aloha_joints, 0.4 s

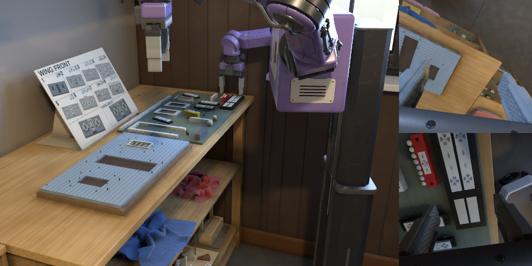R joints 106 125 62 113 47 96 68, 253 -579 74, 0 0 -100, -96 28 0, 74. L joints 164 62 41 114 -15 -121 82, 401 301 395, 0 0 -100, 0 100 0, 94. Torso joints 826. Base. Camera 235 1227 600, 8 -93 -37, -100 -8 -1
[2.864, 1.087, 0.712, 1.987, -0.255, -2.115, 1.423, 1.00, 1.852, 2.190, 1.082, 1.966, 0.815, 1.674, 1.189, 0.78, 0.826, 0.000, 0.000, 0.000]

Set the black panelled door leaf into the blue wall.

[2.865, 1.087, 0.712, 1.988, -0.255, -2.116, 1.424, 1.00, 1.855, 2.190, 1.069, 1.952, 0.814, 1.659, 1.187, 0.78, 0.826, 0.000, 0.000, 0.000]
